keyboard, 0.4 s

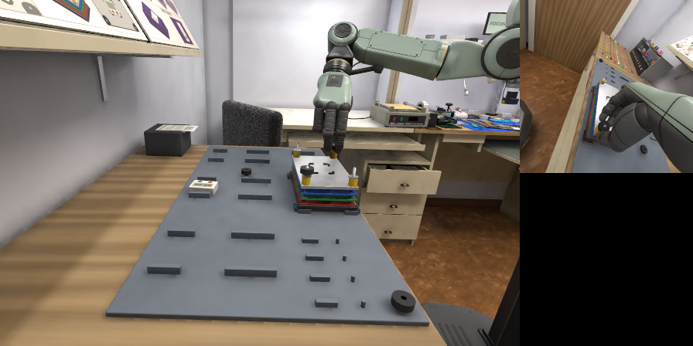R 183 183 691, 0 100 1, -33 1 -95, 20, tips 19 35 149, 31 74 150, 8 74 150, -13 48 80. Base. Camera 281, 1 36 93, 100 -3 0

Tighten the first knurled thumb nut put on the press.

> d1 x20 thumb 4 33 -16 index -3 -17 -6 middle -1 -15 -8 ring 0 0 -4
